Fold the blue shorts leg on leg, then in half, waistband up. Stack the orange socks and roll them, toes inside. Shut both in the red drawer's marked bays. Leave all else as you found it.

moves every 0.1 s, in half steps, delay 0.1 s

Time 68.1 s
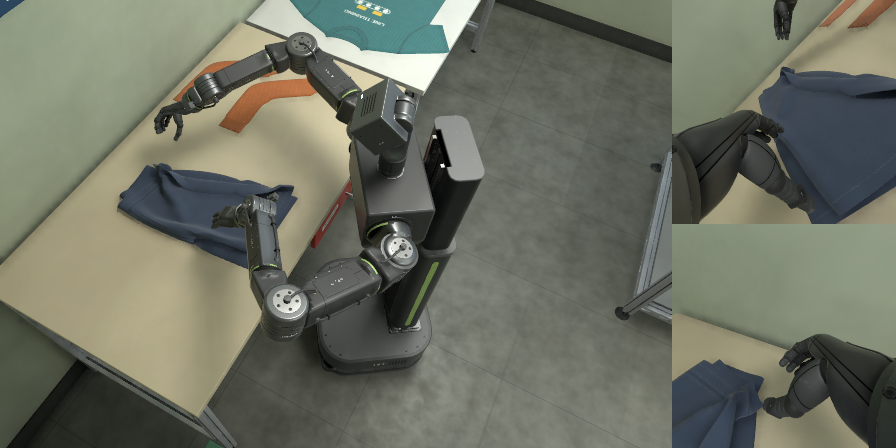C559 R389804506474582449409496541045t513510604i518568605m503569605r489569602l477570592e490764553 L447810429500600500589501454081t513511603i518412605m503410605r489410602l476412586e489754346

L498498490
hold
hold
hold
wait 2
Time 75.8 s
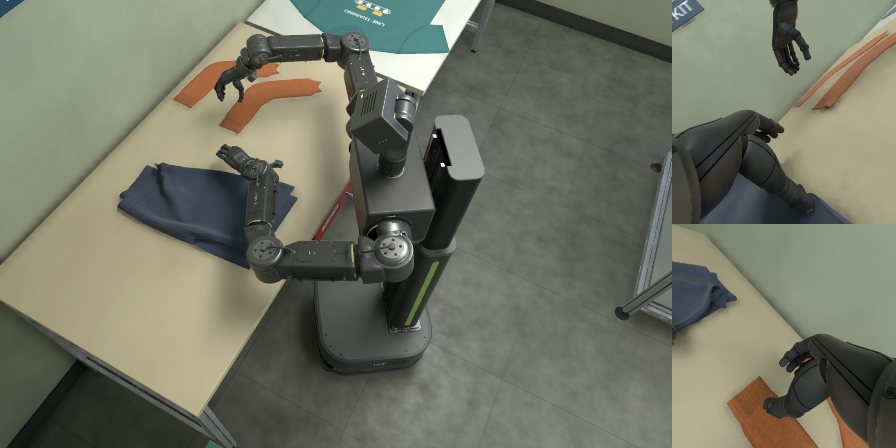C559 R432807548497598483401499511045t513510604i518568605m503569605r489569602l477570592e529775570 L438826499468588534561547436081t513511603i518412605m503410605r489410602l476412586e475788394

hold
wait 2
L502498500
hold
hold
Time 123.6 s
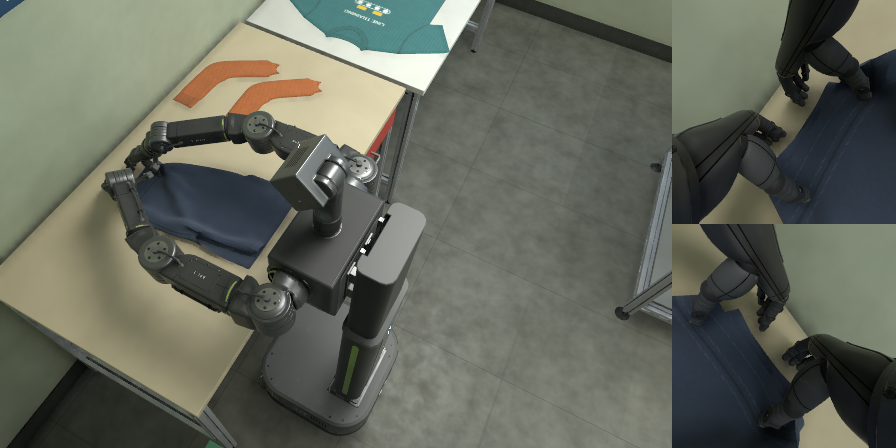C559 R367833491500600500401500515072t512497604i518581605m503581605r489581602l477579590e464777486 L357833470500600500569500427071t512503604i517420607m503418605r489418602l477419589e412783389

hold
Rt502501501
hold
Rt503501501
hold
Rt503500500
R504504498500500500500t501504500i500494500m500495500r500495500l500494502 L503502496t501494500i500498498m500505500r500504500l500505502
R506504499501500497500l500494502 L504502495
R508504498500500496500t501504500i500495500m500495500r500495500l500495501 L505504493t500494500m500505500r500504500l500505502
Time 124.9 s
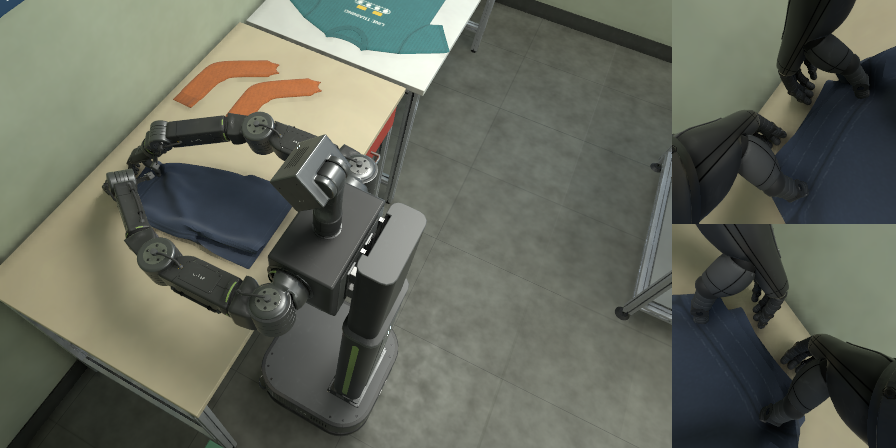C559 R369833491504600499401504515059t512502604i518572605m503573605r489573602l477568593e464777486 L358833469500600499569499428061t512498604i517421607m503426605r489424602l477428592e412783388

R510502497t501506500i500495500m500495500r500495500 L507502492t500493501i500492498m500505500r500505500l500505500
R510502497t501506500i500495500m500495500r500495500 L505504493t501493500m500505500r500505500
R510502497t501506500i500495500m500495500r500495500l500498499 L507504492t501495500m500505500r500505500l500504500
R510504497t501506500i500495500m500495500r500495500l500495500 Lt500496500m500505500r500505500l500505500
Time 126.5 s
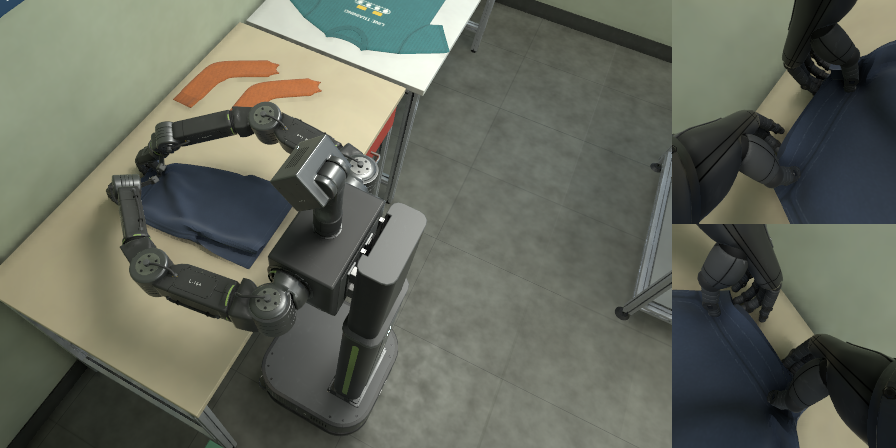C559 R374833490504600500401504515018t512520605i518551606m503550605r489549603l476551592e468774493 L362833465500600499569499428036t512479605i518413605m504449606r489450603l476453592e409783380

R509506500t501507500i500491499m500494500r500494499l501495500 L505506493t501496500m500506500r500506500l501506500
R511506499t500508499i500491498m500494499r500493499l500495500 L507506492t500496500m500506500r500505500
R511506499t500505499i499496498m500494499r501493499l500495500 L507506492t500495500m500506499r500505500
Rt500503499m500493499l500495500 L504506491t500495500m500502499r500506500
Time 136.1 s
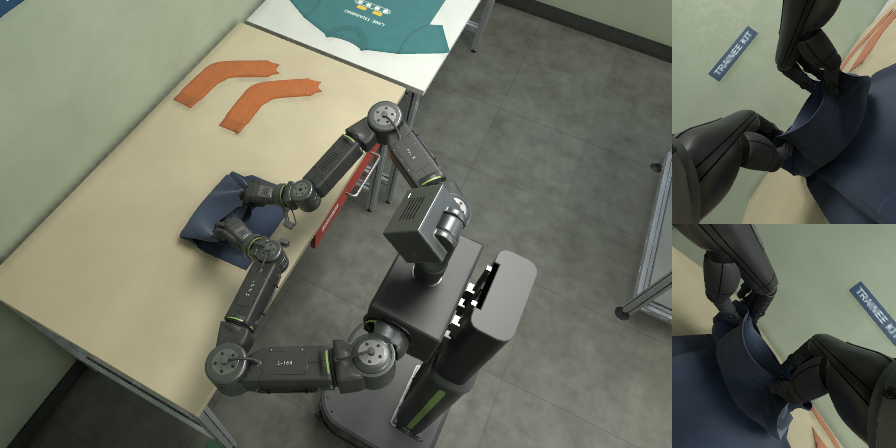C559 R454810450453584525414449509001t514530604i519544606m505543606r489539602l477539592e549762485 L443811425447580527552556435000t519452598i516432608m505455606r489441602l477439592e460784324

R522528486493498488500 L518526488501498502500e503514496
R524532485492500486500 L520528487e503514496
R523534488492500486500 L521530489
R523534488492500486500 L519530490
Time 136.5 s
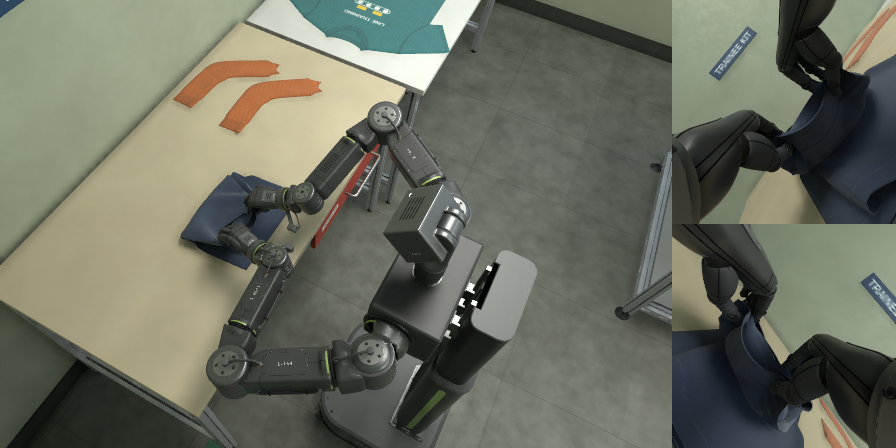C559 R457815447459589521411456510001t514530604i519543606m505543606r489539602l477539592e549762486 L446816423446580527552557436000t519452598i516432608m505455606r489441602l477439592e460786323

R521534489493500488500 L517530489
R520536487494500489500 L517530489501500502500
R520536487495500491500 L519530490
R518534488495500491500 L518528490
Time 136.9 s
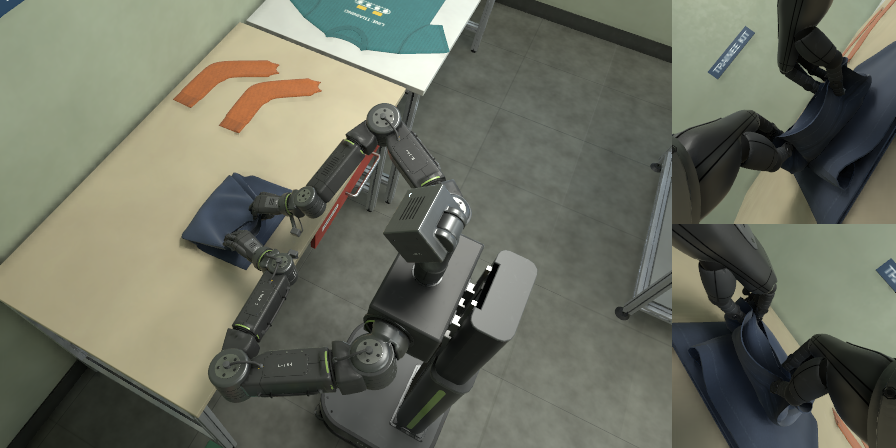C559 R461821445465592517408463512001t514530604i519543606m505543606r489539602l477539592e549764486 L449822422446579527551557436000t519452598i516432608m505455606r489441602l477439592e461790323

R516528491496500493500 L514524492503500501500
R511518494497500495500 L508516493
R507510496 L504510495
hold
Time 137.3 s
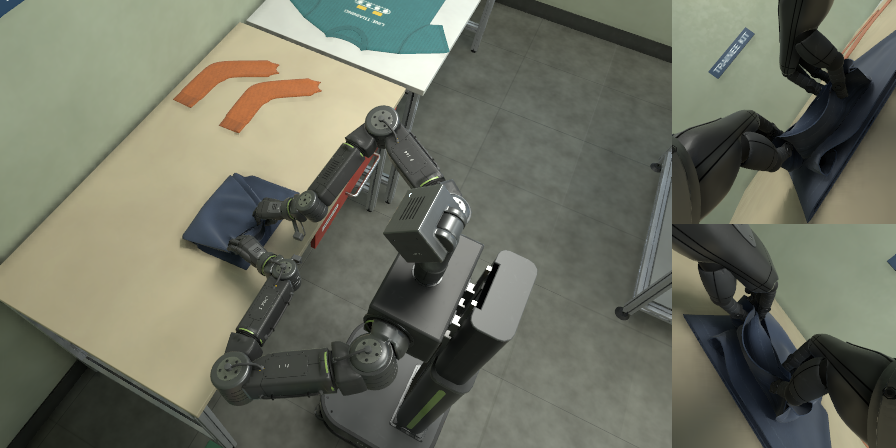C559 R463826444469594515406467512001t514530604i519544606m505543606r489539602l477539592e548766486 L451826420445579528551558437000t519452598i517432608m505455606r489441602l477439592e462793322

L502500499
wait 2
R502498499499500498500t503529486i496481491m499492495r500502500l499503501 L502498499499500498500t497491494m499510495
R502498499498500496500t500512495i498496498m499504499r499509501l497511502 L502496499497500495500t495508502i501503499m499498498r500497500l500497500
R502498499499500494500t499491500i500515500m499515500r498523501l498521501 L502496499494500489500t494528506i501502497m499488499r500494500l500494500
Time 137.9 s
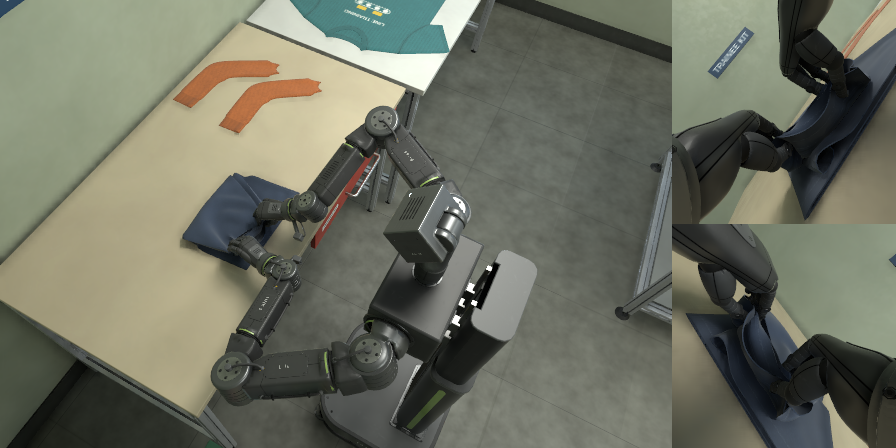C559 R463827444470594515406468513001t514530604i519544606m503544606r489539602l476541592e548766486 L451826420446579528551558436000t518452598i516432608m504455606r489441602l477439592e462794322

R504496498498500492500t499483500i499517499m501518500r500522500l501524499 L504494498491500484500t495533507i501499498m500484500r500493500l500493500e494476506
R504496498497500490500t499480501i499521498m501515499 L504494498490500481500t495533504i501500498m500485500
R504496498494500489500t499487500i499513499m500511499r502508499 L504494498490500481500t498517501i500500499m500488500
R504498498494500489500t500496500i499506500m500505500r501505499l501504499 L504496498489500479500t500505500m500494500
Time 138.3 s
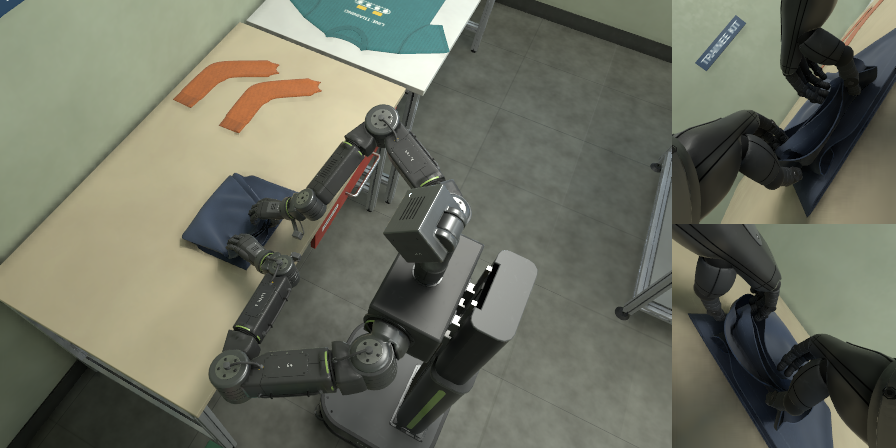C559 R464826444474596514405473513036t513514604i518563605m504562605r489562602l476566592e548765485 L451826420453585524556549434037t512486605i518434606m503438605r489434602l477432592e461791322

R505498497494500489500 L504498498489500479500
R505498497494500489500i500499500r500502500 L504498498489500479500
R505498497494500489500 L505498497490500481500t500499500
R505500497494500489500 L504496498490500481500
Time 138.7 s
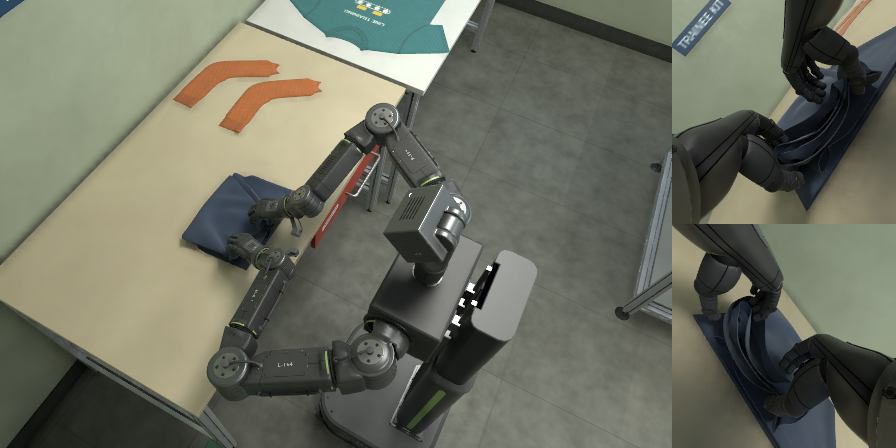C559 R464826443481598510403480514040t513513604i517566605m503566606r490566602l477568591e548763485 L452826420465592518562537431041t513487605i517434605m503434605r489434602l477432592e460788323

R507500496494500489500 L504498498490500481500
R505500497495500491500 L504498498493500483500
R505500497 L504498498496500488500
R504500498498500496500 L503498496497500495500
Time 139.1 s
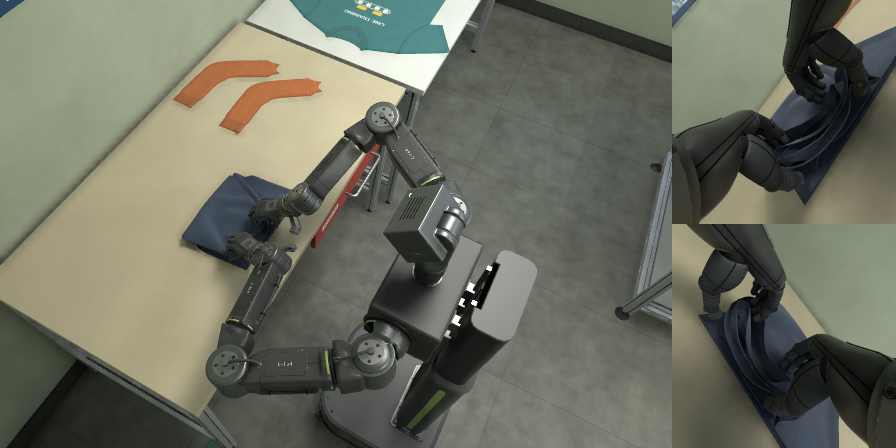C559 R465827443487599507402486515040t513513604i517566605m503566606r490566602l477568591e547762485 L453826419475596513565526429040t513487605i517434605m503434605r489434602l477432592e460785323

hold
hold
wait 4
R499498498
hold
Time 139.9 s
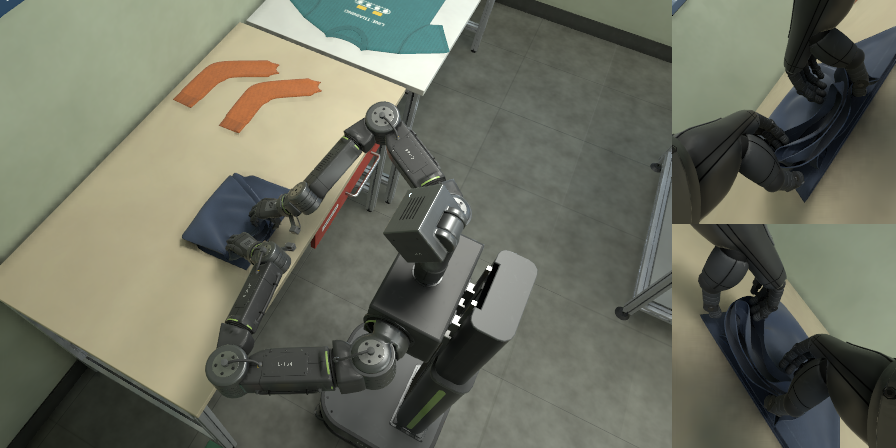C559 R466827443488599506402487515040t513513604i517566605m503566606r490566602l477568591e547761485 L453826419476596512566525429040t513487605i517434605m503434605r489434602l477432592e460785323

hold
R502500499
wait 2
R504498498 L504500498499500498500
R509498495501500497500 L507500496497500495500
R515500494500500496500e498490496 L512500493495500491500
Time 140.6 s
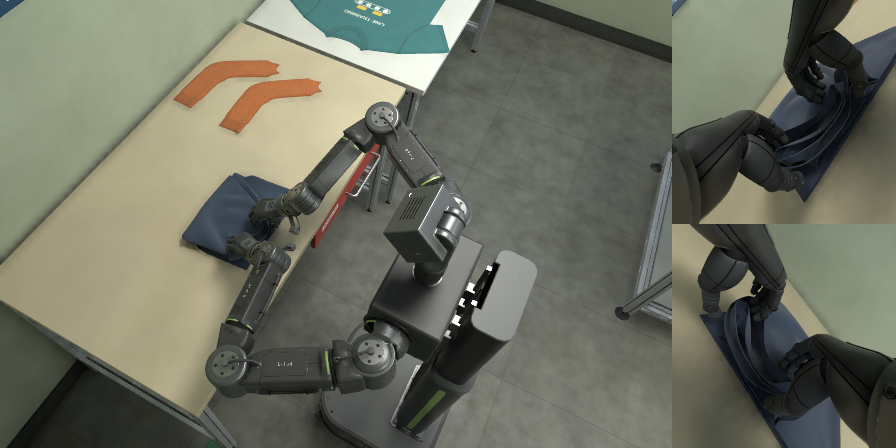C559 R465827443488599506402487515040t513513604i517566605m503566606r490566602l477568591e547761484 L453826419477597511566524429040t513487605i517434605m503434605r489434602l477432592e460785323

R522500490497500495500 L517500489495500487500
R526502488496500493500 L520500487494500485500
R529502487495500491500 L524500485493500483500e498486496
R529502487495500491500 L524500485490500482500e497480499
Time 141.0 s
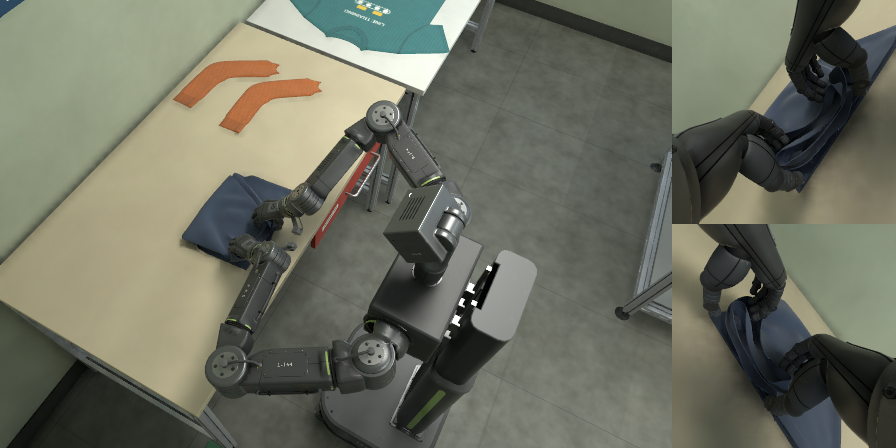C559 R468827441491599505402490515040t513513604i517566605m503566606r490566602l477568591e548760484 L455826417483598509567518428040t513487605i517434605m503434605r489434602l477432592e460784323

R529500487495500491500 L524500485490500482500e496476497
R530500488498500492500 L523500483491500484500e497476499
R530500488499500494500 L524500482493500488500e498480496
R532500487497500495500 L526500481495500491500e498480492
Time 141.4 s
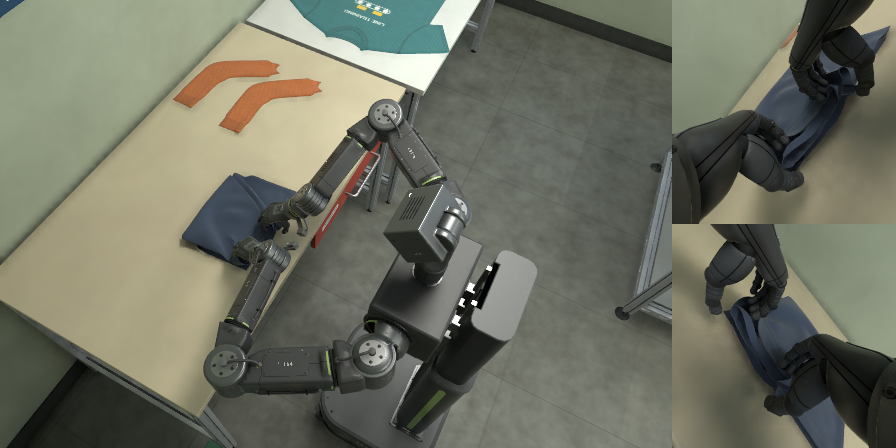C559 R473828439495600502401495515040t513513604i517566605m503566606r490566602l477568591e549759485 L459826415492600504568508427040t513487605i517434605m503434605r489434602l477432592e459781322

R532500487 L526500481496500493500e499482494
R529500487498500496500 L526500481497500495500e499482494
R527500488498500496500 L523500483497500495500e499480494
R520500491 L519500485e499480494
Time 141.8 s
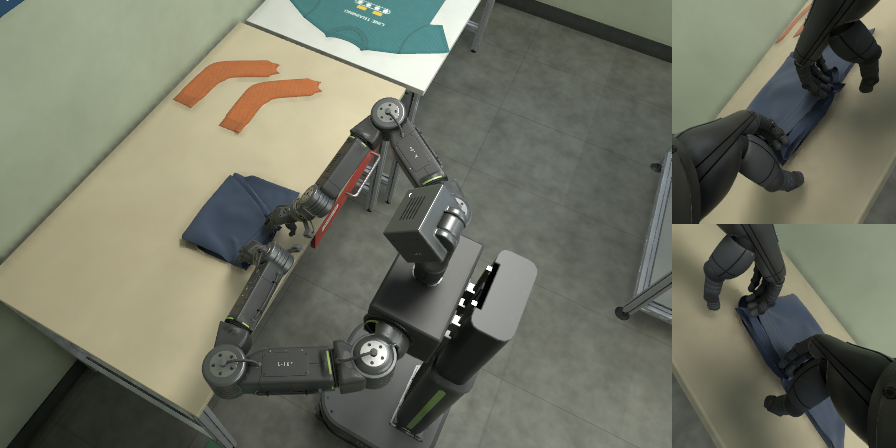C559 R478828437498600501401498515040t513513604i517566605m503566606r490566602l477568591e551759486 L463827412498600501569503427040t513487605i517434605m503434606r489434602l477432592e459777321

R515500494 L513498491498500496500e499482498
R510500497 Le499486503
hold
hold
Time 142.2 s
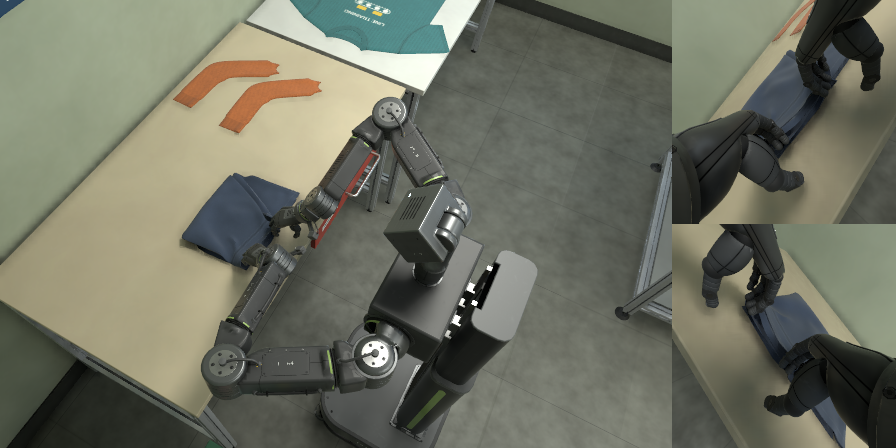C559 R482828436499600500401499515040t513513604i517566605m503566606r490566602l477568591e552759486 L466827410500600500569500427040t513487605i517434605m503434606r489434602l477432592e459774321

hold
hold
hold
hold
R507490505 L501492488
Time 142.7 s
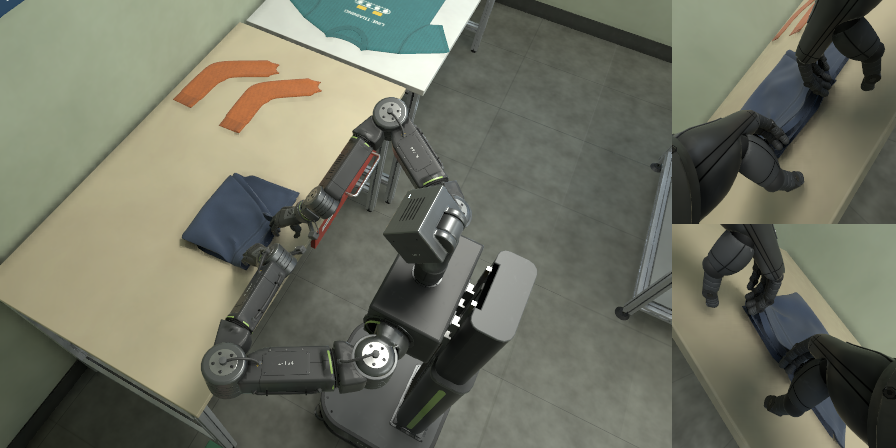C559 R482828436499600500401499515040t513513604i517566605m503566606r490566602l477568591e552759486 L467827410500600500569500427040t513487605i517434605m503434606r489434602l477432592e459774321

R515480515 L498480479
R528462530499502498500 L491462462501498502500e506464460
R538450545499504498500 L486448449500496500500e509448445
R544444560499506498500 L480446442500494500500e513452441
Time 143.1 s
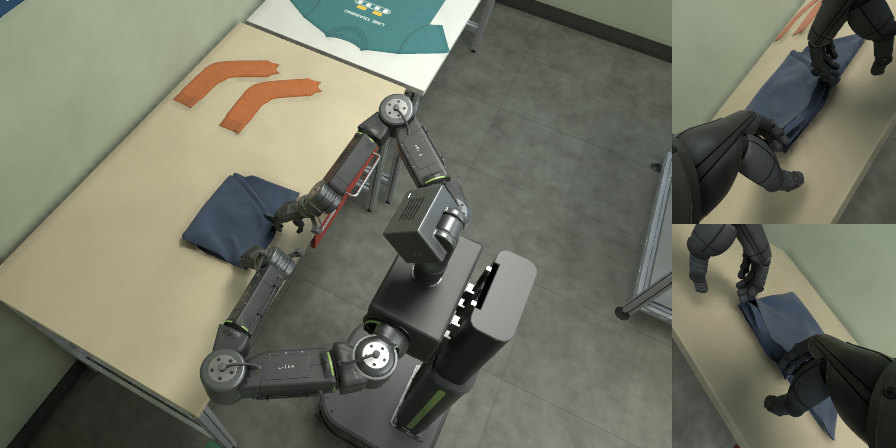C559 R484824439500600500401500516040t513513604i517566605m503566606r490566602l477568591e556757488 L465823405500600500569500428040t513487605i517434605m503434606r489434602l477432592e459772317

R546450568499506498500 L476452443
R542456577502506499500 L469460446500496500500
R538464584502506499500 L463466452
R533468591502506499500 L459470458
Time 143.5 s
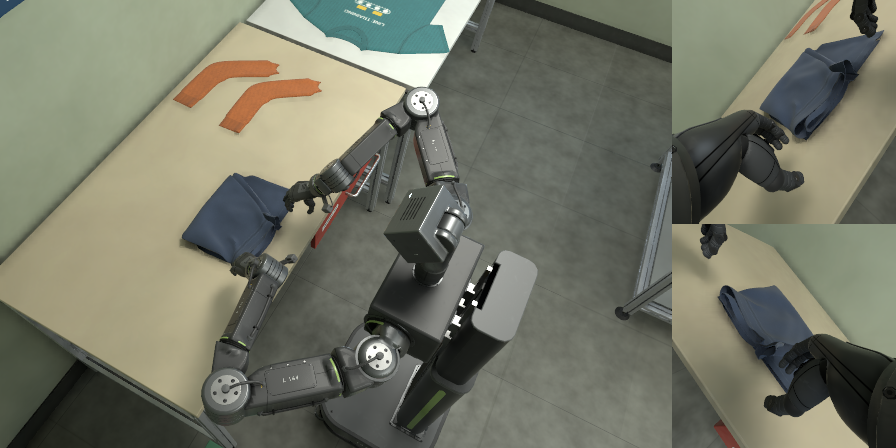C559 R492815452500600500402500519040t513513604i517566605m503566606r490566602l477568591e571755492 L461815396500600501571500430040t513487605i517434605m503434606r489434602l477432592e462765306

R529472596500506500500 L455474463498496501500
R523474601500506500500e570508503 L452478469
R518478604502506499500e560508502 L447482474
R511482605502506499500 L442486481500498500500
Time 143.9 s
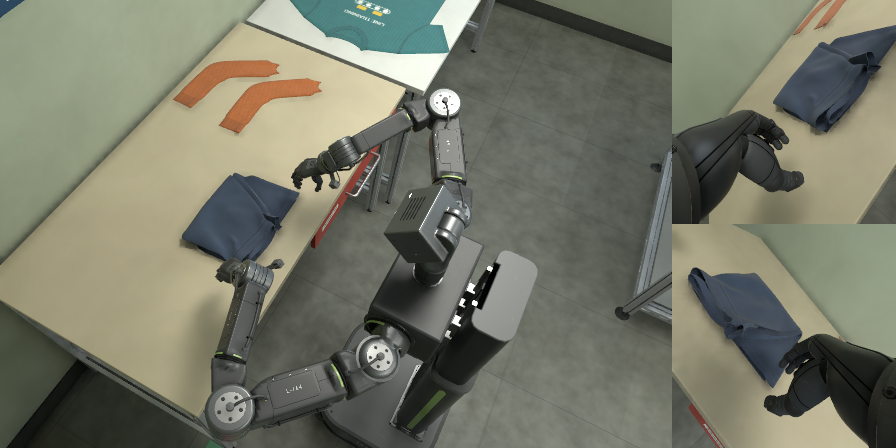C559 R497811469500600500403500523040t513513604i517566605m503566606r490566602l477568591e587757494 L452810390500600500572500431040t513487605i517434605m503434606r489434602l477432592e464764298

R509488602502506499500 L443490487
R506492583500506500500 L455494492500498500500
R505494559 L469496497
R503496530 L486498499501498502500
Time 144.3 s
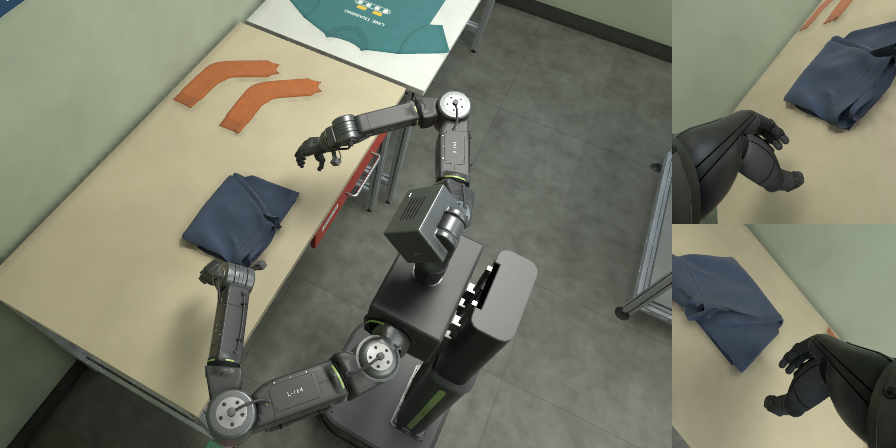C559 R498809485500600499403501526040t513513604i517566605m503566606r490566602l477568591e594759494 L443809388500600500573500431040t513487605i517434605m503434606r489434602l477432592e465764296

R502498512 L495498498
hold
hold
hold
hold
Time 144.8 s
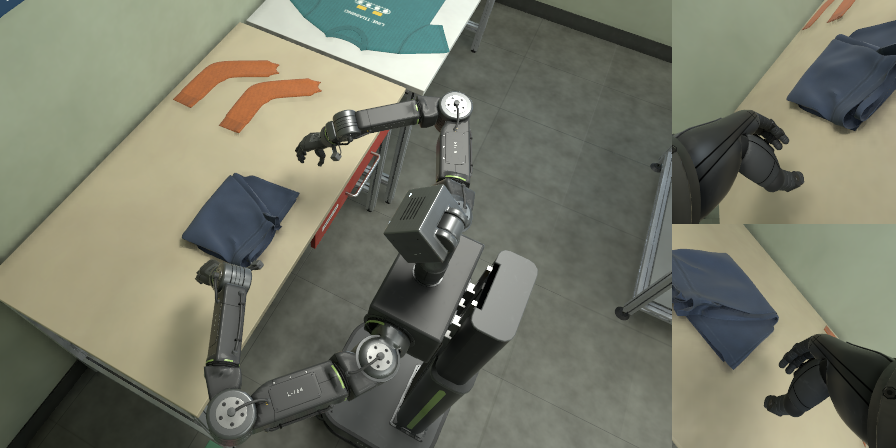C559 R498809488500600500404500526040t513513604i517566605m503566606r490566602l477568591e595760494 L442809388500600500573500432040t513487605i517434605m503434606r489434602l477432592e465764296

R499498494498502501500
R494496485490504503500
R489494472479506507500
R482490458465510510500
R474484444450514513500e488490499
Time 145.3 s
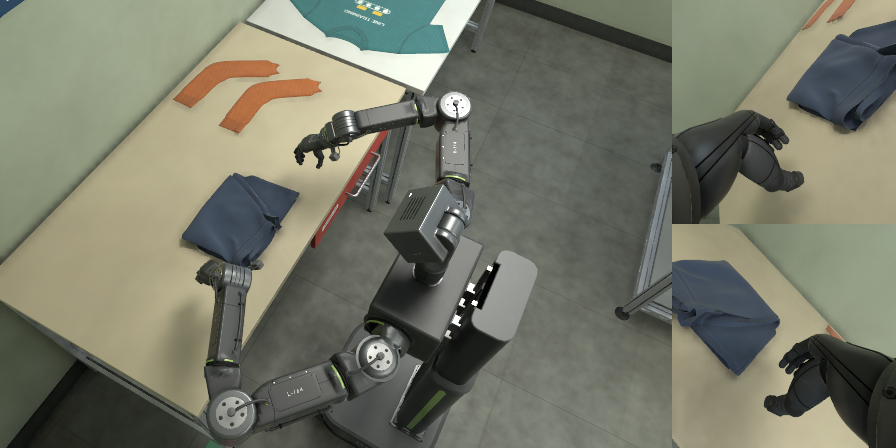C559 R497808486499600495404500528040t513513604i517566605m503566606r490566602l477568591e594760494 L442809388500600500573500432040t513487605i517434605m503434606r489434602l477432592e465764296

R465474430435520515500
R457462421423526517500
R450446416408532515500e478496501
R444430417395540516500e478494501
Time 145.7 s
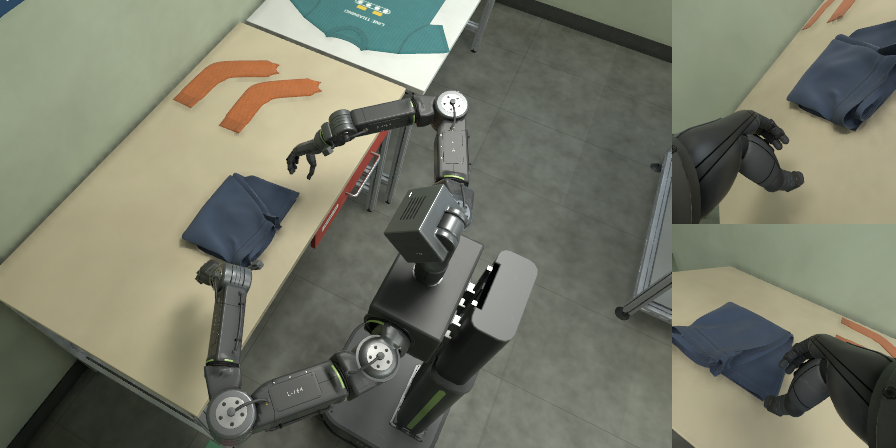C559 R490803472486588456408506540040t513513604i517566605m503566606r490566602l477568591e592759494 L442809388500600500573500432040t513487605i517434605m503434606r489434602l477432592e465764296

R437410425381548514500e475492500
R430394442367554510500e475492500
R426384467356560507500e470498500
R420382500347568503500e468498499
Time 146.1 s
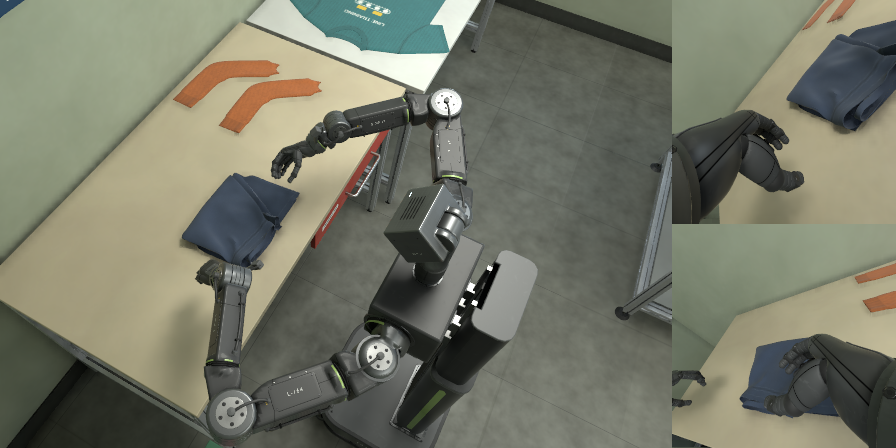C559 R477786458462537416421533551040t513513604i517566605m503566606r490566602l477568591e588757494 L442809388500600500573500432040t513487605i517434605m503434606r489434602l477432592e465764296

R421388534337574497500e465498498
R422406567330578492500
R430436593322580487500
R441474609318584482500e457498496
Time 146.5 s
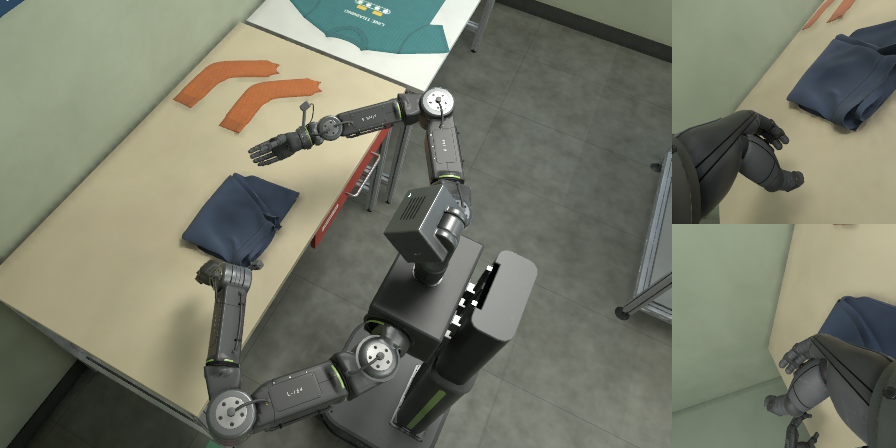C559 R462765465427463443441576526040t513513604i517566605m503566606r490566602l477568591e582756494 L442809388500600500573500432040t513487605i517434605m503434606r489434602l477432592e465764296

R456516612316588479500e456496494
R475560605318592474500e453498493
R497596588325594470500e454492491
R520620562336596466500e456492490
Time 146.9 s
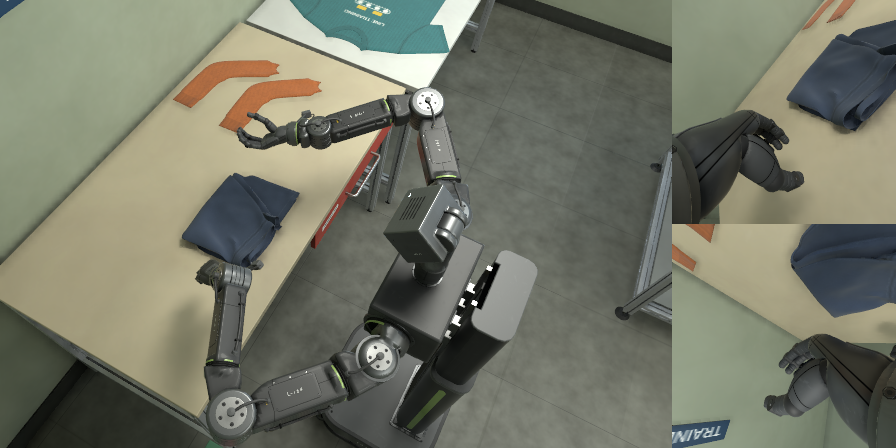C559 R454768488416461537448577463040t513513604i517566605m503566606r490566602l477568591e575756493 L442809388500600500573500432040t513487605i517434605m503434606r489434602l477432592e465764296

R540628540352594462500
R554624523370588457500
R561608512385578455500
R561586503398566458500e481494494
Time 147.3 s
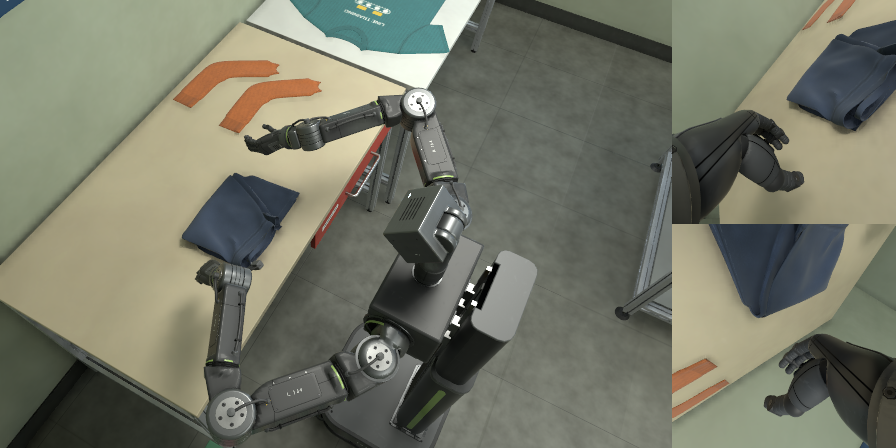C559 R461792497451533580433545441040t513513604i517566605m503566606r490566602l477568591e569755492 L442809388500600500573500432040t513487605i517434605m503434606r489434602l477432592e465764296

R558564498409556463500e489496497
R549542494418546469500e492496498
R540524490423538476500e497498499
R529508487428530484500e497498499
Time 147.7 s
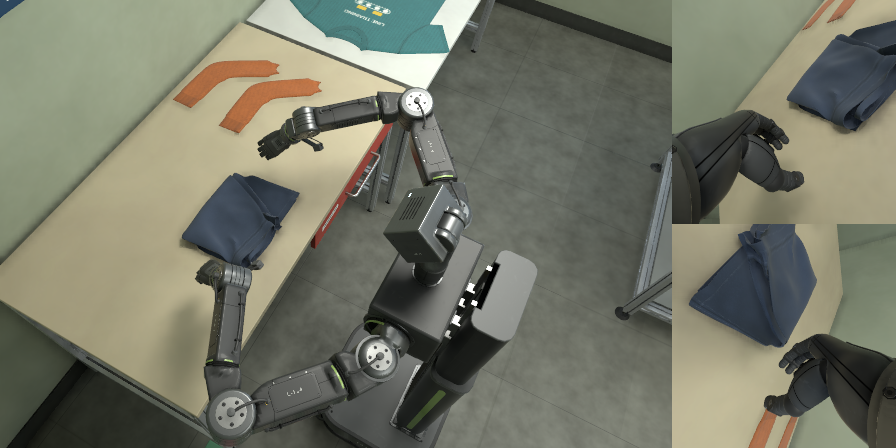C559 R472805496487580559422528445040t513513604i517566605m503566606r490566602l477568591e568755491 L442809388500600500573500432040t513487605i517434605m503434606r489434602l477432592e465764296

R521494484435526490500e500500500
R515486485440522494500e500500500
R509480486448518496500e497500499
R505478488456514499500e497500499
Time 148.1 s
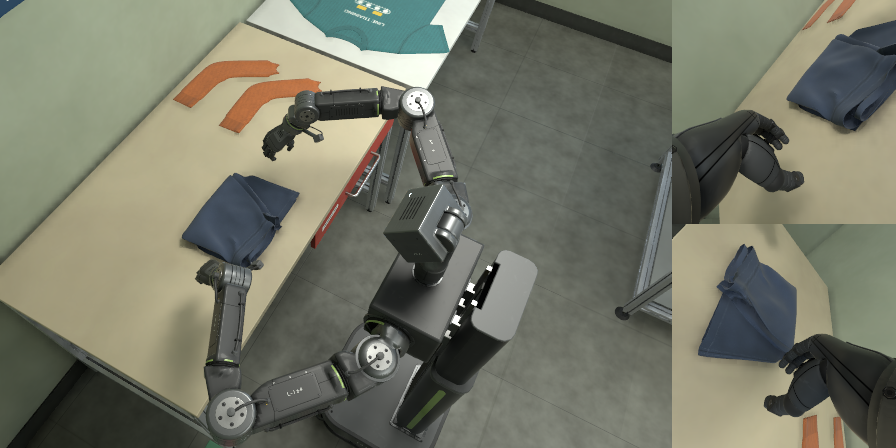C559 R476805493499597525415512449040t513513604i517566605m503566606r490566602l477568591e568754492 L442809388500600500573500432040t513487605i517434605m503434606r489434602l477432592e465764296

R502478487464510501500e497500499
R501480490471508502500e496502500
R502486495480506502500e497500499
R503492496488504499500e497502499
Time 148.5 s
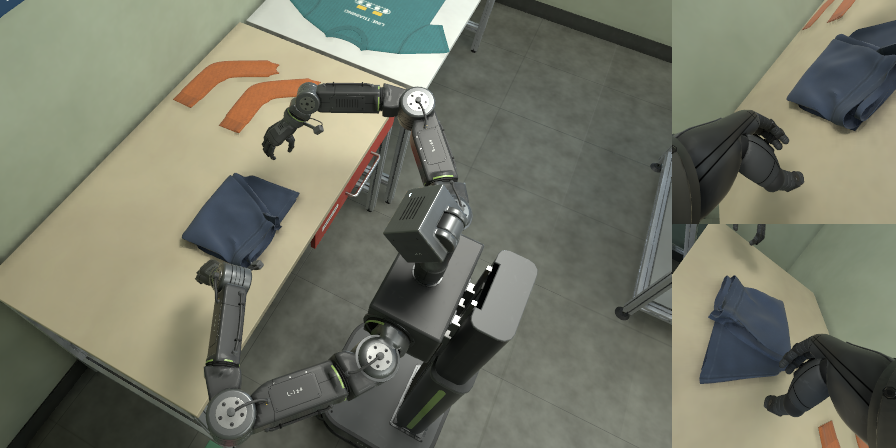C559 R476802490500600504412502453040t513513604i517566605m503566606r490566602l477568591e569754491 L442809388500600500573500432040t513487605i517434605m503434606r489434602l477432592e465764296

hold
hold
hold
B501499499
B504495497
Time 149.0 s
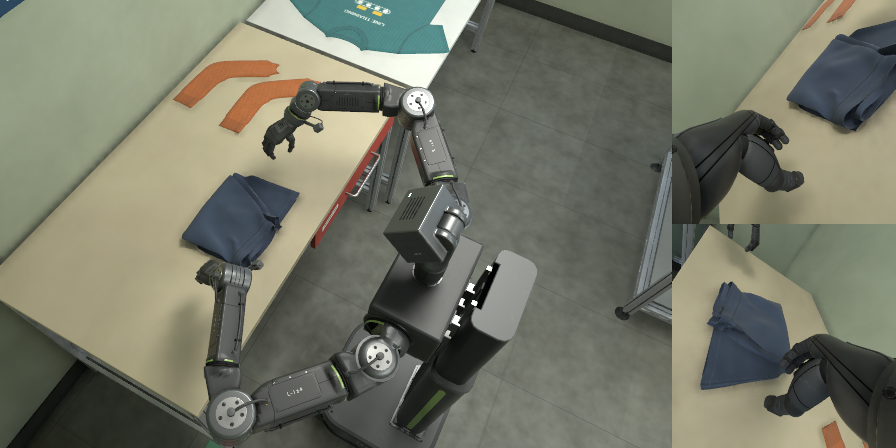C559 R476801490500600500411500454040t513513604i517566605m503566606r490566602l477568591e569754492 L442809388500600500573500432040t513487605i517434605m503434606r489434602l477432592e465764296

B509488494
B515480491
R501502506498500501500 B520472487
B524466484
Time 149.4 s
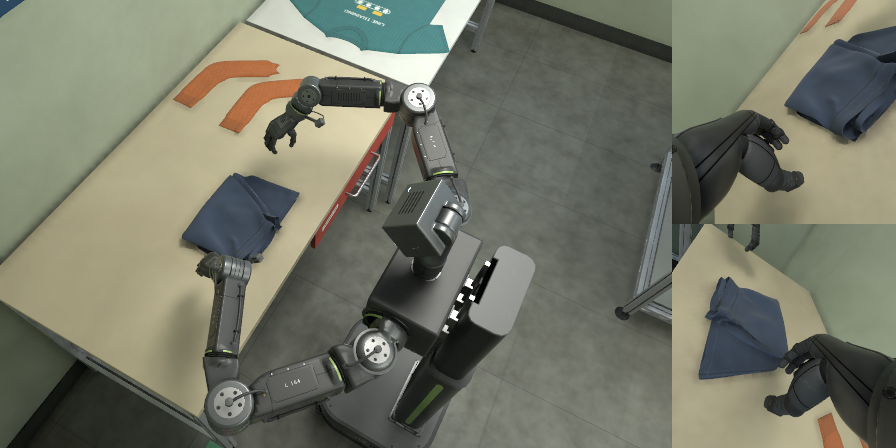C559 R477801497501600501410501456040t513513604i517566605m503566606r490566602l477568591e570754498 L441809395500600501572501431040t513487605i517434605m503434606r489434602l477432592e463764304

B529461481
B532456478
B535451476
B537447475
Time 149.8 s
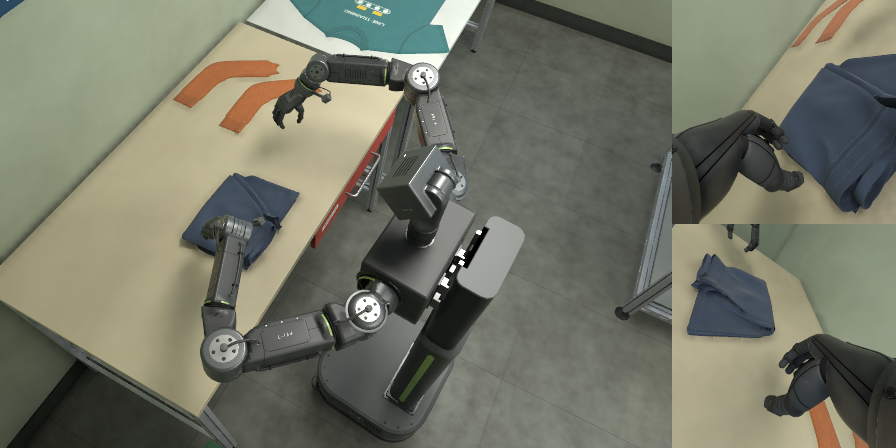C559 R482801523500600500408500461040t513513604i517566605m503566606r490566602l477568591e575754518 L441809424500600501568500427040t513487605i517434605m503434606r489434602l477432592e458764331

B539445473
B540444472
B541443473
B540444473
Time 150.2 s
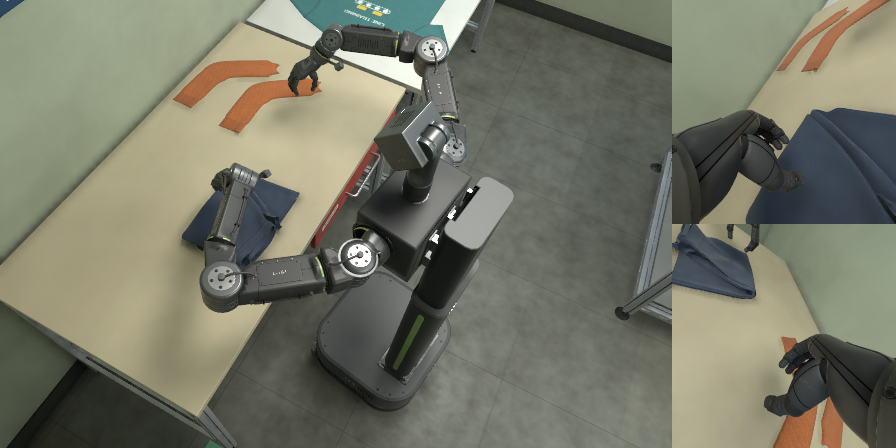C559 R492801559500600500405500468040t513513604i517566605m503566606r490566602l477568591e584754547 L443809464500600500562500422040t513487605i517434605m503434606r489434602l477432592e452764369

B539446474
B537448475
B534452477
B531457479
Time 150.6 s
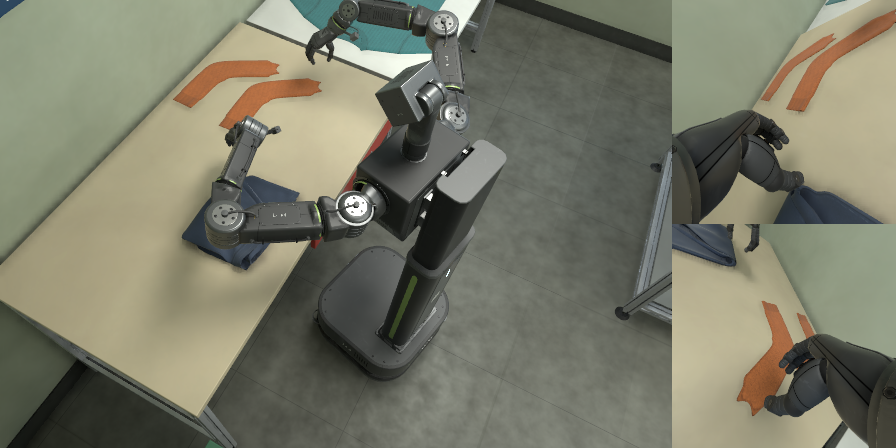C559 R505801595500600500403500476040t513513604i517566605m503566606r490566602l477568591e596754575 L448809503500600500556500417040t513487605i517434605m503434606r489434602l477432592e450764408

B527462481
B523468484
B518475488
B513482492
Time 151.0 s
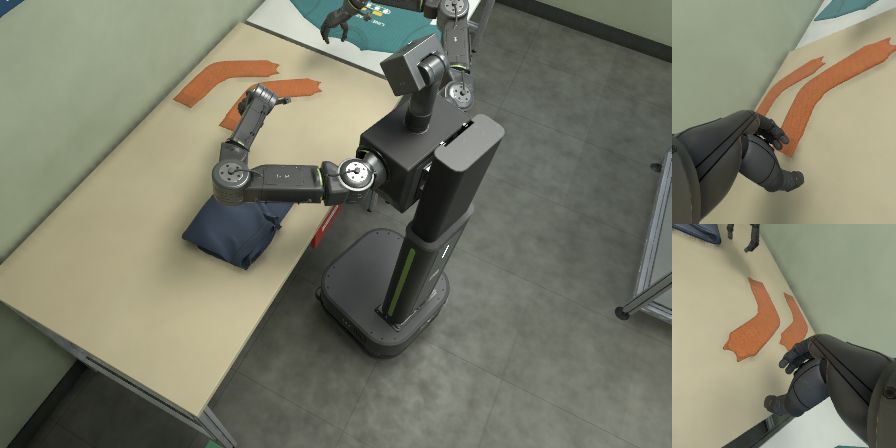C559 R517802619500600499402500482040t513513604i517566605m503566606r490566602l477568591e606754594 L454809531500600500551500414040t513487605i517434605m503434606r489434602l477432592e450764436

B508490495
hold
hold
hold
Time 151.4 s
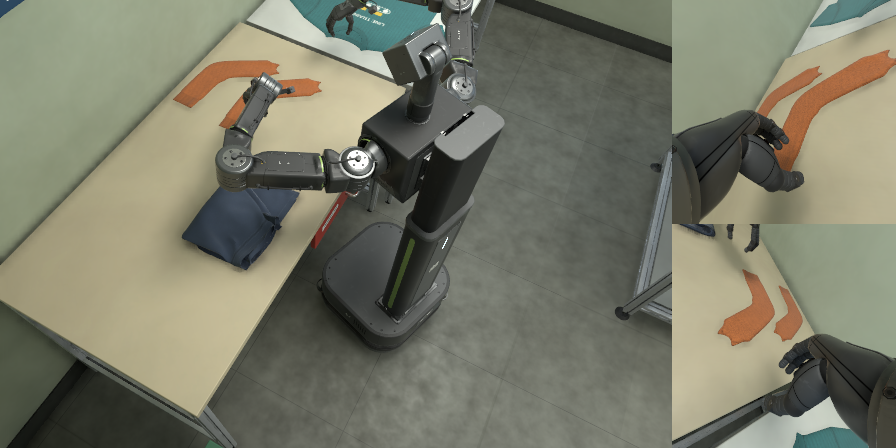C559 R520801627500600500401500483040t513513604i517566605m503566606r490566602l477568591e609754600 L456809540500600500549500413040t513487605i517434605m503434606r489434602l477432592e451764444

hold
hold
B502500500
B509499500
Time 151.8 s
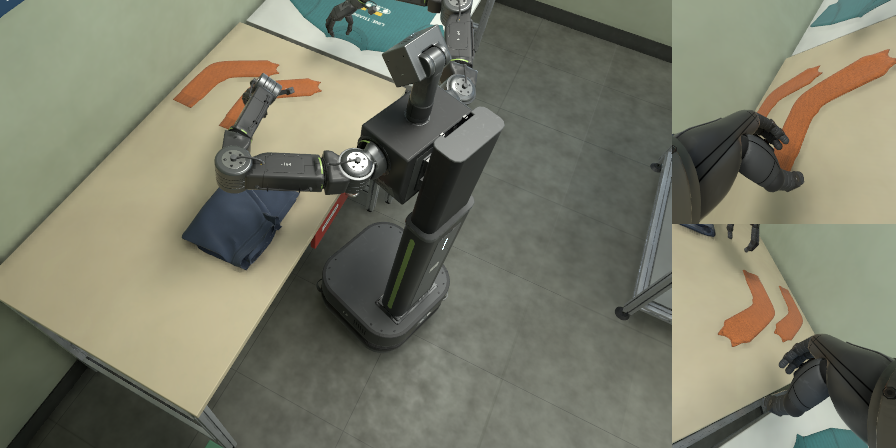C559 R520801626500600500401500483040t513513604i517566605m503566606r490566602l477568591e609754599 L456809539500600500549500413040t513487605i517434605m503434606r489434602l477432592e451764444

B518498500
B521497500
B515498500
hold
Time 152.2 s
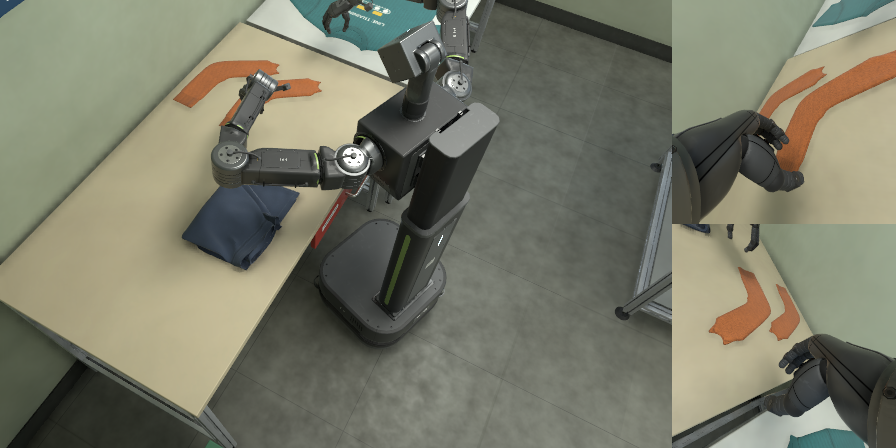C559 R516801631500600500401500483040t513513604i517566605m503566606r490566602l477568591e604754605 L452809544500600500549500413040t513487605i517434605m503434606r489434602l477432592e447764450

hold
hold
hold
hold
